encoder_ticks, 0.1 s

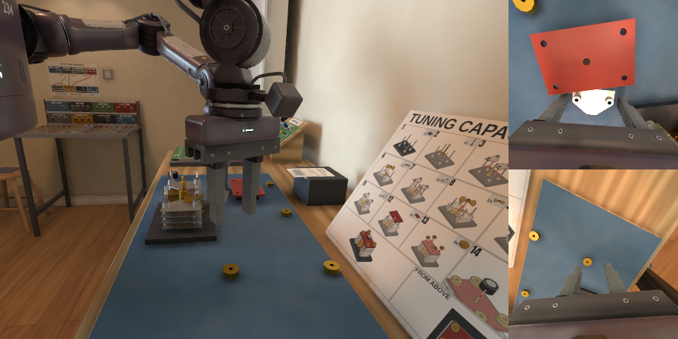R joints 131 44 -133 112 -68 21 -142, 456 -236 993, 0 0 -100, -92 -39 0, 40. L joints 101 26 -119 92 -65 9 136, 505 129 877, 0 0 -100, -33 -94 0, 85. Torso joints 731. Base. Camera 380 -562 1148, 29 91 -29, 96 -29 4
3533,2552,531,3323,1274,2284,435,40,3199,2347,690,3089,1307,2152,3590,85,731,0,0,2048

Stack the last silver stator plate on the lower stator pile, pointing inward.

3533,2552,531,3323,1274,2284,436,40,3199,2348,690,3090,1306,2152,3590,65,731,0,0,2048
